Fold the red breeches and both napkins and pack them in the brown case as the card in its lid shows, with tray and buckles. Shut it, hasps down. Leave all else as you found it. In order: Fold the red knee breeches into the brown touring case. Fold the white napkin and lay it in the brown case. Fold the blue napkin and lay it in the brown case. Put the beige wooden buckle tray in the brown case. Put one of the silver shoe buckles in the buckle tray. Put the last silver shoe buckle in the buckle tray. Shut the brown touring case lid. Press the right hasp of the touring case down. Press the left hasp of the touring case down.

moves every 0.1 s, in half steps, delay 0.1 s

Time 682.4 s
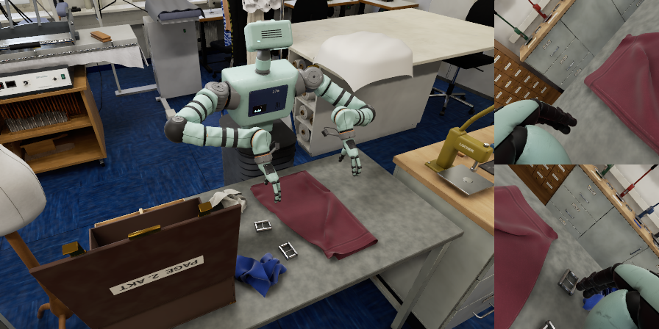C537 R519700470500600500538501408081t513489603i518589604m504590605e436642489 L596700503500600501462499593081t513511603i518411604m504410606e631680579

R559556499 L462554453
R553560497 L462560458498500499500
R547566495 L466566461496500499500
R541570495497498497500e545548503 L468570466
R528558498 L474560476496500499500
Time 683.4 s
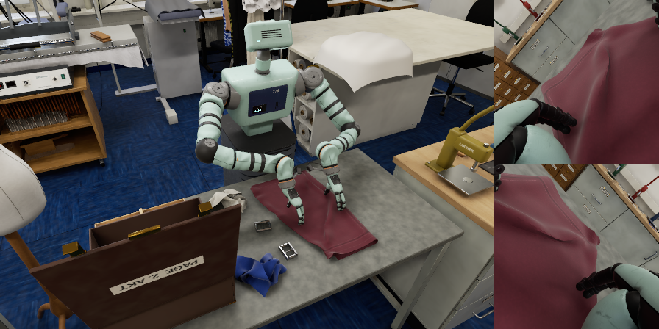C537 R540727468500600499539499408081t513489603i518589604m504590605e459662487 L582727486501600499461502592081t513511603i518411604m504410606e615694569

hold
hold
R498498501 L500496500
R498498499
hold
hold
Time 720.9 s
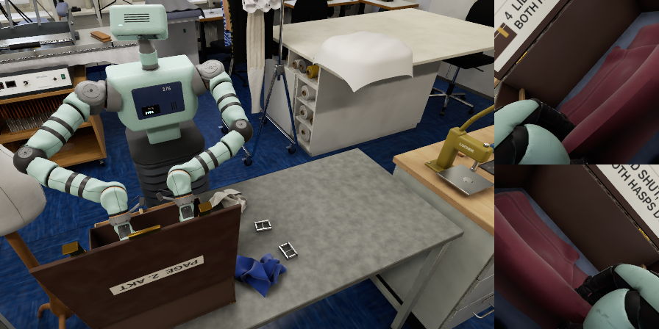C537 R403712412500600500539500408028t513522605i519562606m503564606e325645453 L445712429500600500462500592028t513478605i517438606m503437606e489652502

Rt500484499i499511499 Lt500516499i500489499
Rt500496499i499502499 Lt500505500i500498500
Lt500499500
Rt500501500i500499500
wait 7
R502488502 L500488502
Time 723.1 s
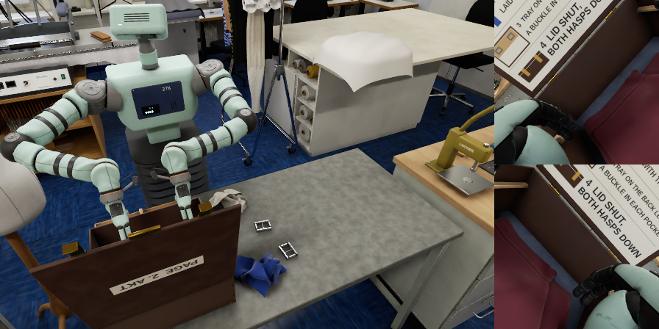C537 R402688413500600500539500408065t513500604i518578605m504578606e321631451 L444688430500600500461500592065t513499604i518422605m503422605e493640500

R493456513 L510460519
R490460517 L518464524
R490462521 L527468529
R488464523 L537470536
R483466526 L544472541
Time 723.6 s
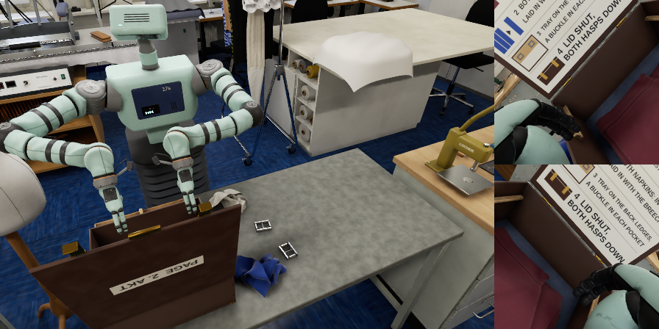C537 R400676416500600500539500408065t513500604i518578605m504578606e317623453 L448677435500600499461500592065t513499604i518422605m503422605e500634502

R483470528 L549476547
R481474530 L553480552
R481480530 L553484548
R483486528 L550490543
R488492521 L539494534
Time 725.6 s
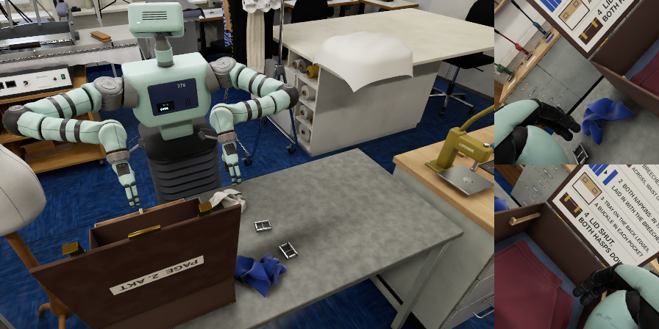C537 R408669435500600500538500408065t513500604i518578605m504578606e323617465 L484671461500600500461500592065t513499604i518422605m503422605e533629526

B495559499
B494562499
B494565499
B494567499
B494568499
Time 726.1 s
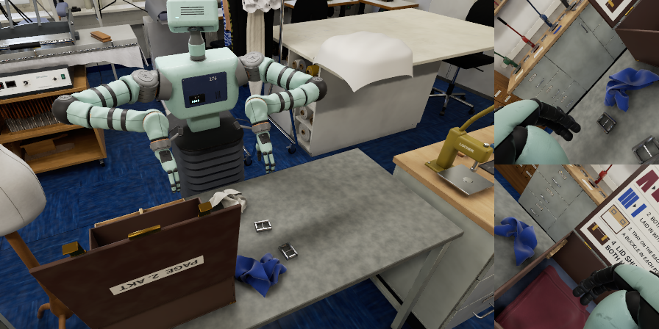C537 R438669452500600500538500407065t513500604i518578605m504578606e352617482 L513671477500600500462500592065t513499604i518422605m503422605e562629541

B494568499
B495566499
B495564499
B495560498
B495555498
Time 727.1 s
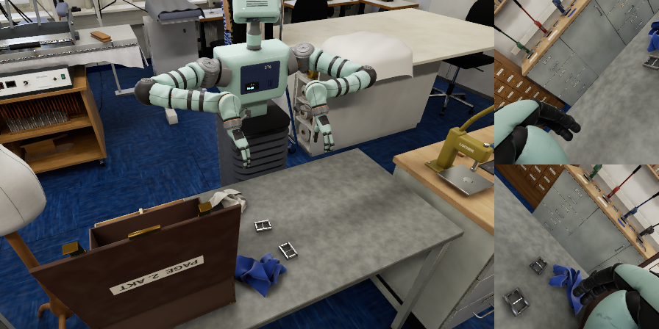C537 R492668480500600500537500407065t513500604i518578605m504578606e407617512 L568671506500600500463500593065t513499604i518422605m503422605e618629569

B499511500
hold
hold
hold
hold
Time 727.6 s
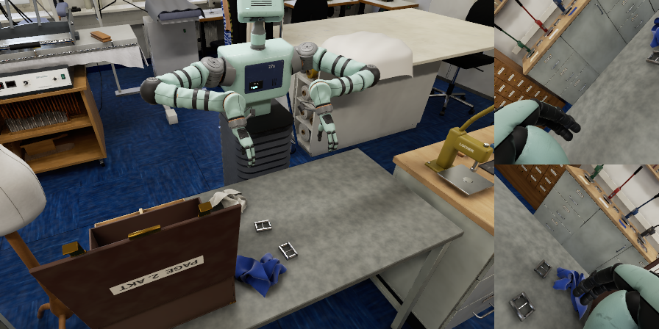C537 R494669482500600500537500407065t513500604i518578605m504578606e412617515 L570671507500600500463500593065t513499604i518422605m503422605e623629572

hold
hold
hold
hold
hold
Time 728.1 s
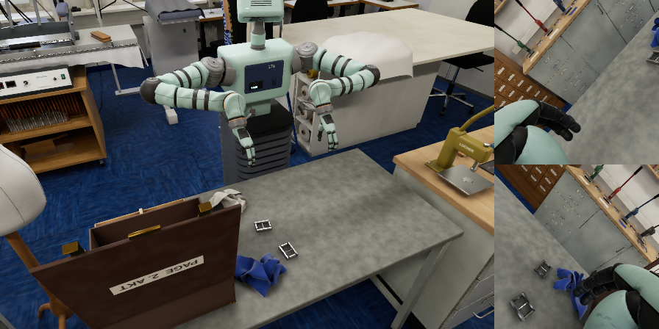C537 R495669482500600500537500407065t513500604i518578605m504578606e412617515 L571671507500600500463500593065t513499604i518422605m503422605e623629572

E504502
E521506
E541510
E548512
E536509
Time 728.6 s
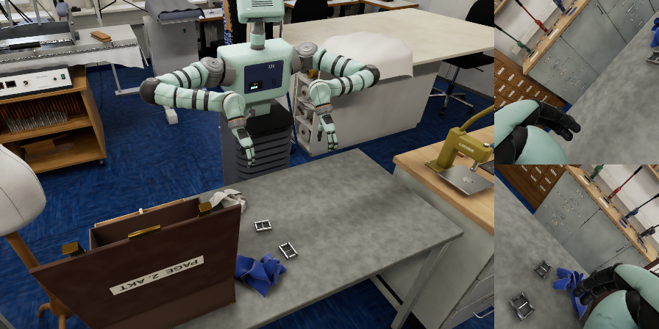C537 R494669482500600500537500407065t513500604i518578605m504578606e412617515 L570671507500600500463500593065t513499604i518422605m503422605e623629572

hold
hold
hold
hold
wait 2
R487504502t500498500i500502500m500502499
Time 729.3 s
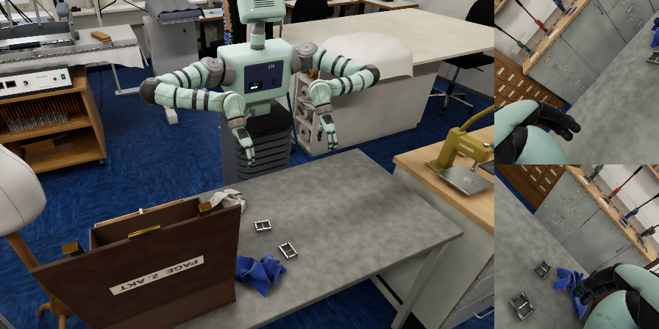C537 R494669482500600500537500407065t513500604i518578605m504578606e412617515 L570671507500600500463500593065t513499604i518422605m503422605e623629572

R470514504
R451526504i500502500m500502500
R437536502
R429546502
R426556503
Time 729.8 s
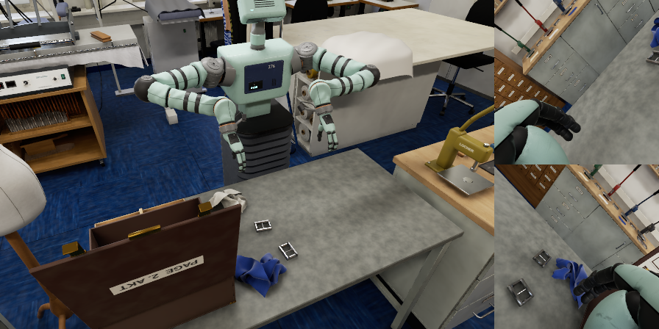C537 R484675482500600500537500407069t513498604i518580605m504580605e404616521 L570671507500600500463500593065t513499604i518422605m503422605e623629572

R429564502500498500500
R433566501
R438568498
R444572498
R451576498
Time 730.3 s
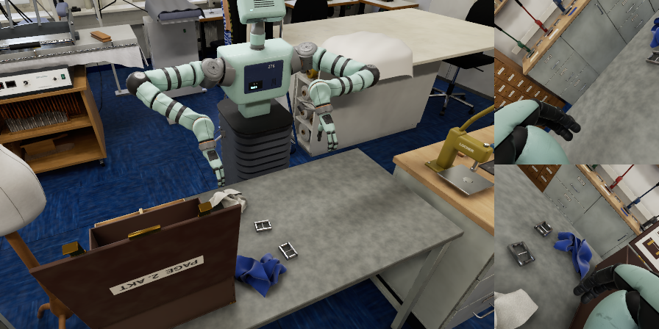C537 R465693481500600500538500408070t513498604i518580605m504581605e395617531 L570671507500600500463500593065t513499604i518422605m503422605e623629572

R455578497498500499500
R461584499496500499500
R471586500
R485580502
R497570503e511554491
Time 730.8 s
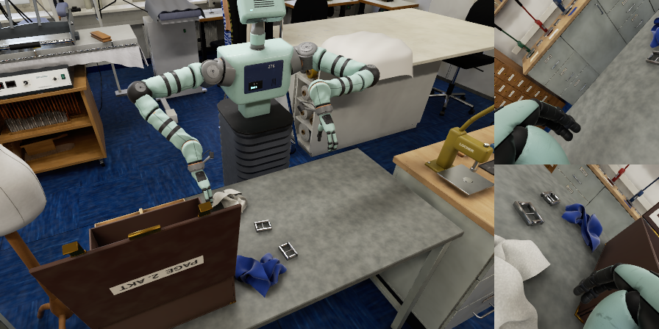C537 R453717480501600499538499408070t513498604i518580605m504581605e394628533 L570671507500600500463500593065t513499604i518422605m503422605e623629572

R501552502e513544491
R502534501e510532495
R501516502
hold
hold
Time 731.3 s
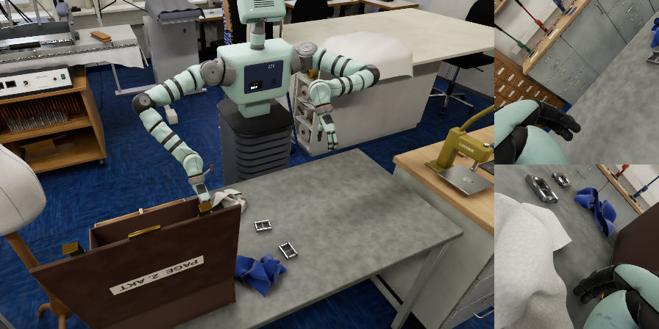C537 R453731480501600499538499408070t513498604i518580605m504581605e396638531 L570671507500600500463500593065t513499604i518422605m503422605e623629572

hold
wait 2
R502496501
R502496499
hold
hold
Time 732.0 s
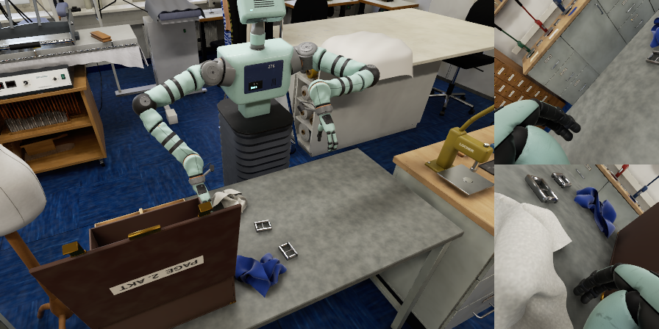C537 R453731480501600499538499408070t513498604i518580605m504581605e396638531 L570671507500600500463500593065t513499604i518422605m503422605e623629572

hold
hold
R501498502
R501500502
R499502502
R499502502
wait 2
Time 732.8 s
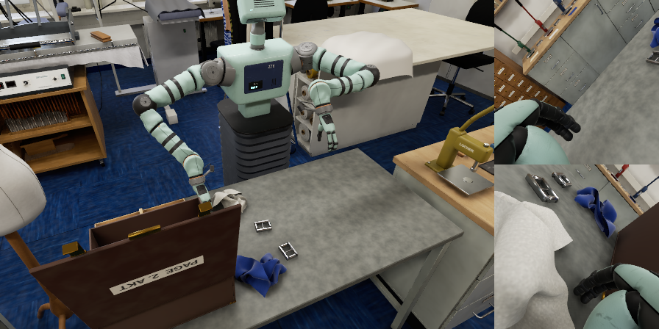C537 R453731480501600498538498408069t513498604i518580605m504580605e396639531 L570671507500600500463500593065t513499604i518422605m503422605e623629572

R499502502
Rt500499500
hold
hold
Rm499501500
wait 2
Rt500502500i500498500m500499500
Rt501515501i500490501m500495500
Rt501528499i499482500m500490500
Rt502536496i499479499m500487499
Rt503539491i499478496m500486498
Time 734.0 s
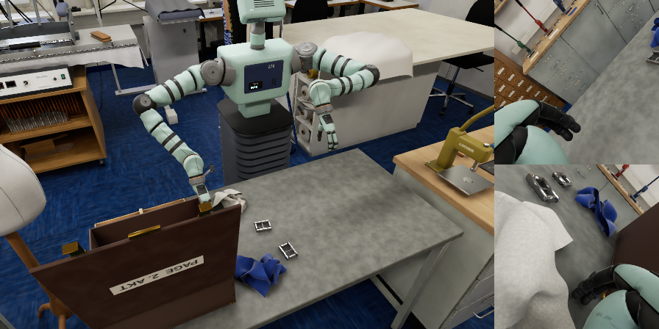C537 R453731480501600499538499408057t513504605i518571606m503576605e396639531 L570671507500600500463500593065t513499604i518422605m503422605e623629572

R502504501498500499500t500491500i501508500m500500501
R501500502t499476503i501517501m500505502
R499496502500500500500i501523502m500508502
Rt499480501i500510500
Rt499486500i500501500m500501500
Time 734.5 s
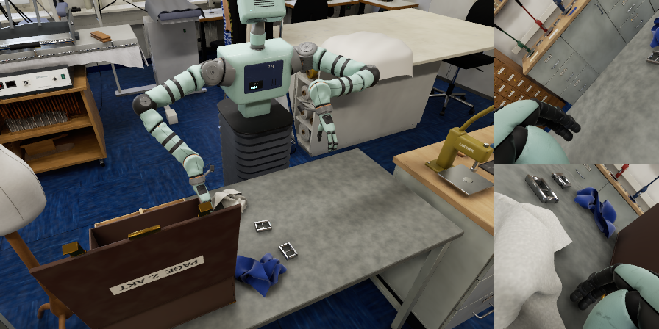C537 R453731479501600499538499408046t513514605i518573606m503572606e396639531 L570671507500600500463500593065t513499604i518422605m503422605e623629572

Rt500489499i500497500
Ri500497500
Rt500497499
Rt500500499
Rt500502500
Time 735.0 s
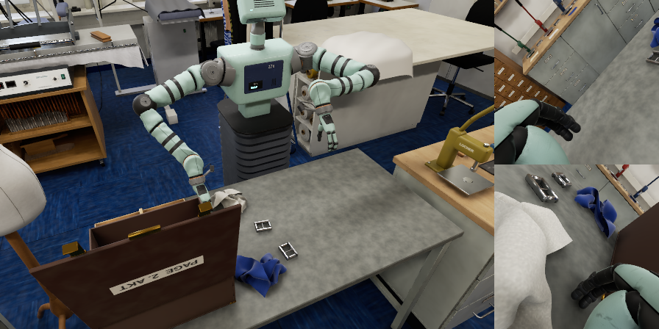C537 R453731479501600499538499408061t512499604i518573605m503573605e396639531 L570671507500600500463500593065t513499604i518422605m503422605e623629572

Rt500503501
R499496502t500497501i500506500m500506500
R499482504t500495500i500508500m500510499
R501470504t500494500m500508500
R502466507t500499500m500503500
R502470515500504500500t500502500
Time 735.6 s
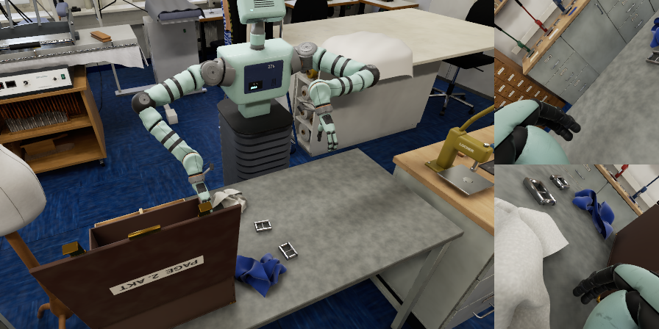C537 R453728480501600499538498408072t512496604i518580606m503581605e395636531 L570671507500600500463500593065t513499604i518422605m503422605e623629572

R502482534500512500500m500499500
R504496545500514500500
R505512533498510499500
R503526518500504500500
R500530506
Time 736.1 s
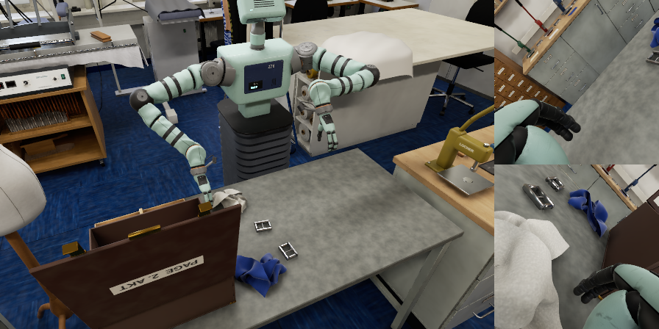C537 R453726487501600498530498405070t513498604i518581606m503581605e393636534 L570671507500600500463500593065t513499604i518422605m503422605e623629572

R501526504
R501514502
hold
hold
hold
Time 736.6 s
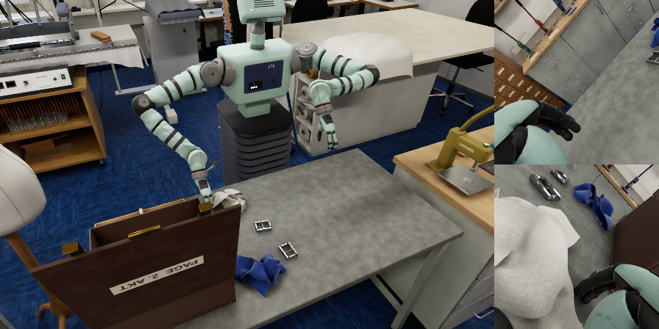C537 R453731488501600498530498405070t512498604i518581606m503581605e394640534 L570671507500600500463500593065t513499604i518422605m503422605e623629572

Rt500505500i500497500m501496500
Ri500496500m501495500
hold
Rt501505501i500499500m500499500
R499498502t501521500i500489500m500494500
Rt502534496i499481499m500489499
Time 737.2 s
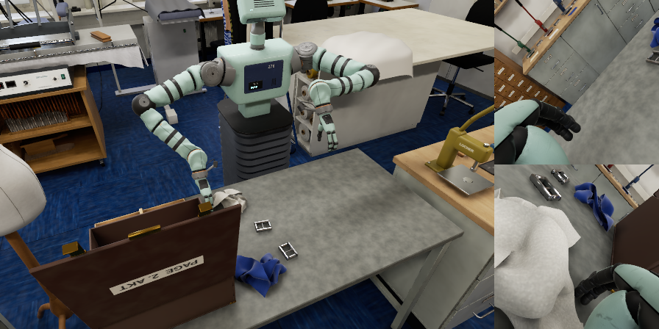C537 R453731488501600498530498405065t512500604i518577606m504578605e394640534 L570671507500600500463500593065t513499604i518422605m503422605e623629572

Rt503541492i499476498m500486499
Rt504537487i500477494m500483497
Rt502518493m500485498
Rt500501500i500494498m500490499
Rt499494504i500498500m500496501
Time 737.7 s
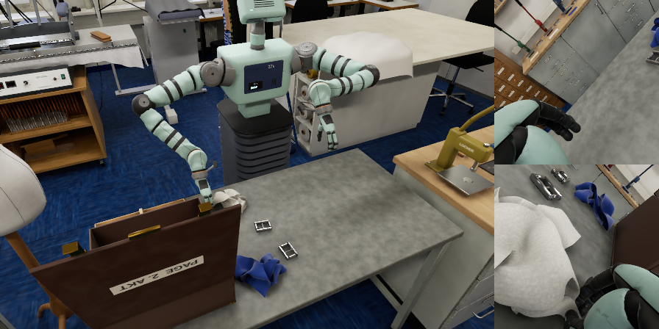C537 R453732488501600499530499405002t515541597i518552603m504558603e394640534 L570671507500600500463500593065t513499604i518422605m503422605e623629572

R501498502t498492505i500499501
R501500502t499492504i500501501m500500501
R501502502m500500501
Rt499496501i500502501
Rt499495502i500503502
R499500502
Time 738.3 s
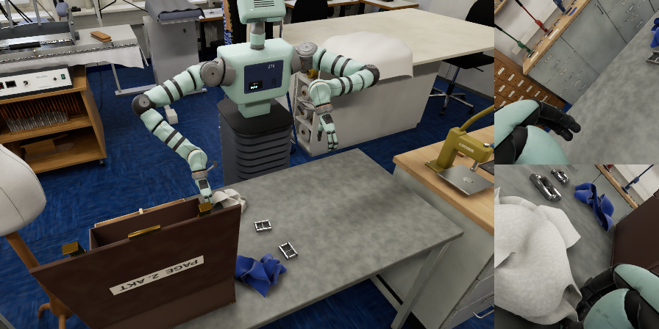C537 R453732488501600498530498405007t514533602i517551603m504554604e394641534 L570671507500600500463500593065t513499604i518422605m503422605e623629572

Rt499493502i500505501m500502501
Rt499491502i500506501m500503501
Rt499489502i500507501m500504501
R499500504t500489502i501506501
Rt500488502m500503501
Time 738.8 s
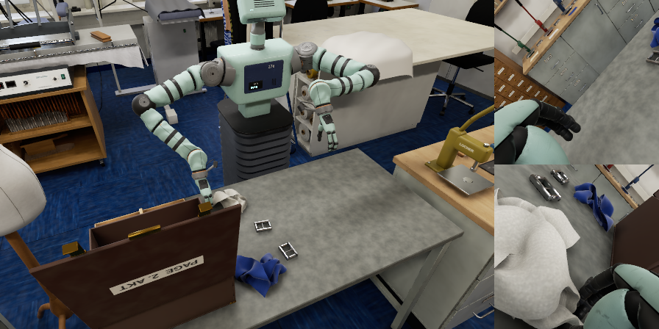C537 R453731488501600498530498405016t513528603i517556605m504557605e394640534 L570671507500600500463500593065t513499604i518422605m503422605e623629572

Rt500489501i501503500
Rt500489501i500502500m500501500
Rt500500501i500496500m500496500
R501500504t500503500m500495500
Rm500495500
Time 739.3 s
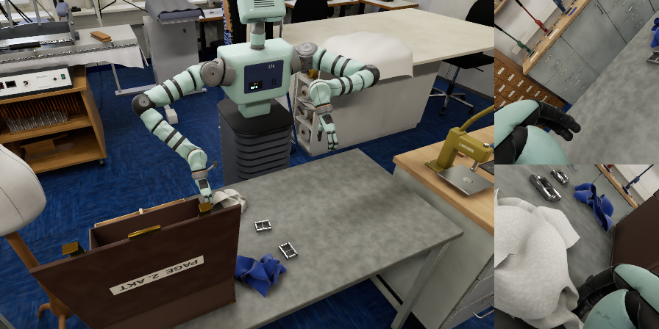C537 R453731488501600499530498405023t513522604i518558605m504557605e394640534 L570671507500600500463500593065t513499604i518422605m503422605e623629572

Rm500499500
Rt501517495i499490497m500495498
R500500500t503529488i499482493m500491496
Rt504531485i499481491m500489495
Rt502515494i499490497m500494498
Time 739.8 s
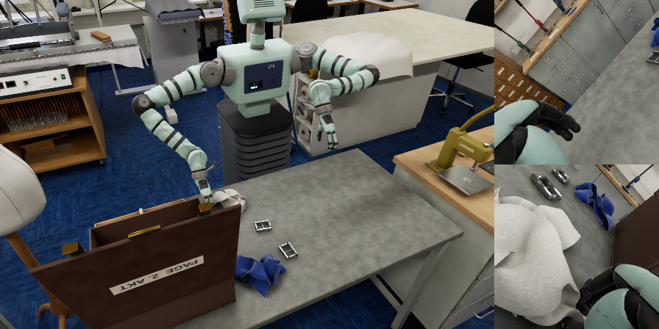C537 R453731488501600499530499405000t514536601i518548603m504549603e394640534 L570671507500600500463500593065t513499604i518422605m503422605e623629572

R501498502t501509497i499493498m500497499
R501500502t501506498i499494499
Rt500503499i500496499m500498500
R499502502t500500501i500498500m500499501
Rt500498501i500499500
Rt500497501i500500501
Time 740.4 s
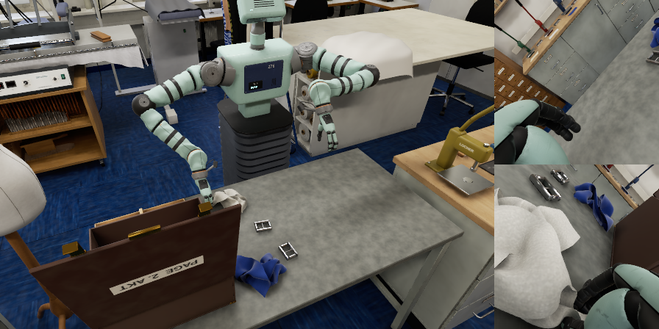C537 R453731487501600498530498405000t513535602i518547604m503548604e394640534 L570671507500600500463500593065t513499604i518422605m503422605e623629572

Rt500504499i500497499m500498499
Rt502516493i499490496m501494497
Rt504527485i499482491m501490495
Rt505529483i499480490m501490495
hold
Rt504529482m500490495
Rt504530482i499479489
Rm500489495
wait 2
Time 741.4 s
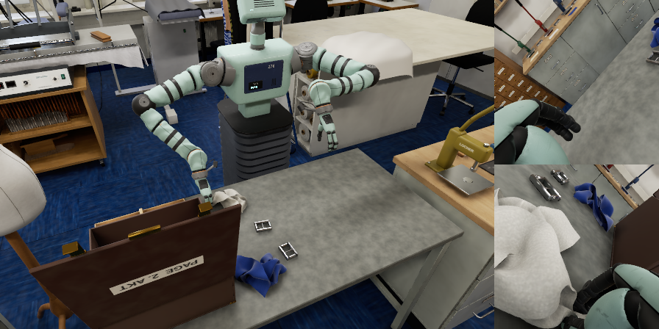C537 R453731488501600498530498405000t513536602i517547604m505546604e394640534 L570671507500600500463500593065t513499604i518422605m503422605e623629572

Rm499489494
R501500504 L501498502
R501490502501500498500 L505498506499500504500
R504474501504498493500 L510500507498500508500
R508454502505496489500i499478488 L517502513495500511500
R510440503506494487500 L522502517494500515500
